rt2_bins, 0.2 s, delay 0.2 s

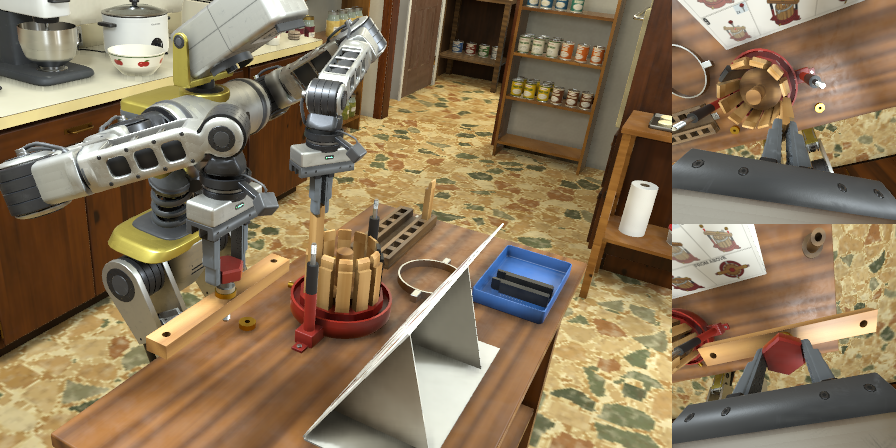R 386 -393 278, 0 0 -100, -3 -100 0, 48. L 366 -75 255, 0 0 -100, -52 -85 0, 8. Base. Camera 891 -1066 764, -40 81 -44, 88 47 7

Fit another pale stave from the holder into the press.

0 128 128 128 128 128 128 167 128 128 108 128 128 128 255 128 128 128
